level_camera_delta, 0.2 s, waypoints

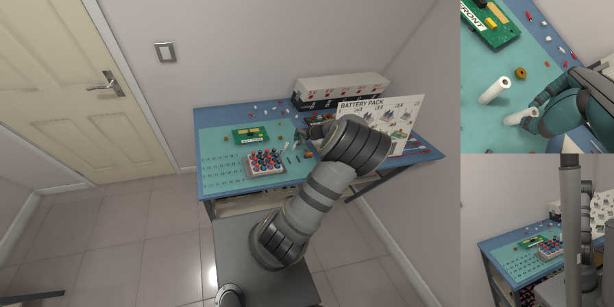R 334 581 515, 0 100 0, -18 0 98, 5, tips 13 26 104, 13 50 105, 6 36 62. Base. Camera 652, 0 80 61, 100 0 0

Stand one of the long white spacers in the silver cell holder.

R500482500500500500495t501509497i502490497m500500497 B500500500
